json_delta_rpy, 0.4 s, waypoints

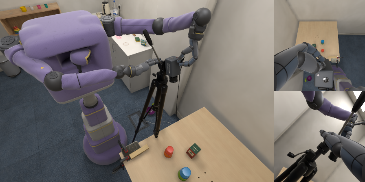R 365 357 723, 12 64 -76, 11 75 65, 26, tips 52 88 63, 26 130 85, 7 130 85. L 491 441 854, -33 -58 -74, -71 -37 60, 1, tips 21 -33 105, 26 -50 107, 7 -50 107. Camera 892 -26 1299, -57 32 -75, 49 87 0

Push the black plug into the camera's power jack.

{"right": {"position": {"x": -3.3, "y": 0.0, "z": -0.6}, "rotation": {"roll": 0.0, "pitch": 0.2, "yaw": 0.0}, "thumb": {"thumb_x": -0.4, "thumb_y": 0.4, "thumb_z": 0.1}, "index": {"index_x": 0.0, "index_y": 0.8, "index_z": -0.1}, "middle": {"middle_x": 0.0, "middle_y": -0.2, "middle_z": -0.8}}, "left": {"position": {"x": 4.5, "y": -0.5, "z": 1.5}, "rotation": {"roll": 0.0, "pitch": 0.0, "yaw": 0.1}, "grip": 0.00, "thumb": {"thumb_x": -2.1, "thumb_y": -13.7, "thumb_z": -5.2}, "index": {"index_x": 0.0, "index_y": 12.9, "index_z": -5.8}, "middle": {"middle_x": 0.0, "middle_y": 7.1, "middle_z": -3.2}}}
